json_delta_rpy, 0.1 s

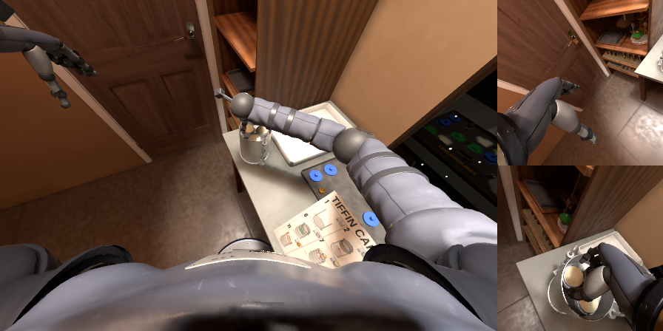R 616 -5 970, 9 14 -99, 83 -56 0, 40, tips 15 9 125, 15 84 126, 6 44 74, -10 41 65, -21 39 58. L 480 401 1242, 0 0 -100, -100 0 0, 96, tips 15 12 123, 21 -106 124, 4 -106 125, -13 -107 122, -28 -104 102. Base. Camera 117 0 1485, 51 0 -86, 0 -100 0

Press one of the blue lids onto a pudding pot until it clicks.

{"right": {"position": {"x": 0.0, "y": 0.1, "z": 0.7}, "ring": {"ring_x": 0.0, "ring_y": -1.0, "ring_z": 0.3}}}
